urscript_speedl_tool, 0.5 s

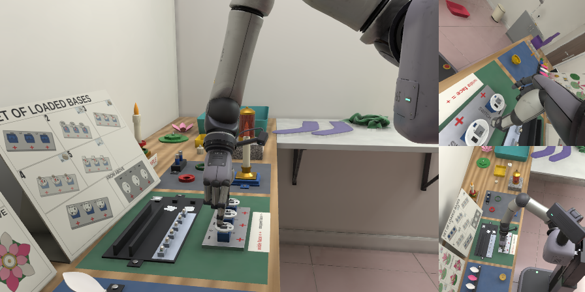R 4 287 617, 0 100 0, -15 0 -99, 49, tips 13 -3 103, 13 81 105, 5 37 63, -8 34 55. Base. Camera 353, 0 25 97, 100 1 0

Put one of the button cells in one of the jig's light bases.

speedl(in_tool([-0.044, -0.050, 0.003, -0.13, -0.10, 0.71]), a=5)
rq_move(200)
set_thumb([0.003, 0.033, -0.018])
set_index([0.003, -0.038, -0.020])
set_middle([0.000, 0.000, 0.000])
set_ring([0.000, 0.000, 0.000])
set_base([0.000, 0.000, 0.000])
